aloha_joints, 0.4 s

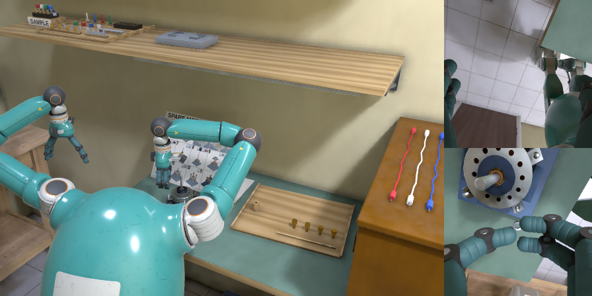R joints 131 48 -68 116 -66 95 93, 360 -18 999, 0 -1 -100, -99 -10 0, 1, tips 0 -10 130, 12 10 132, -12 6 130. L joints 127 109 -57 122 -52 115 -38, 320 342 1095, 0 0 -100, 0 -100 0, 126, tips 0 75 145, 12 -74 147, -12 -74 147. Torso joints 380. Camera -834 -500 1815, 86 20 -46, 22 -98 0
[2.212, 1.904, -0.994, 2.129, -0.901, 2.000, -0.655, 1.00, 0.000, 0.075, 0.145, 0.012, -0.074, 0.147, -0.012, -0.074, 0.147, 2.282, 0.845, -1.188, 2.028, -1.159, 1.661, 1.627, 0.01, 0.000, -0.010, 0.130, 0.012, 0.010, 0.132, -0.012, 0.006, 0.130, 0.380]

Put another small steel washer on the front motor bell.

[2.212, 1.905, -0.994, 2.129, -0.901, 2.000, -0.655, 1.00, 0.000, 0.075, 0.145, 0.012, -0.074, 0.147, -0.012, -0.074, 0.147, 2.252, 0.847, -1.234, 2.067, -1.208, 1.607, 1.645, 0.00, 0.000, -0.008, 0.129, 0.012, 0.006, 0.130, -0.012, 0.006, 0.130, 0.380]
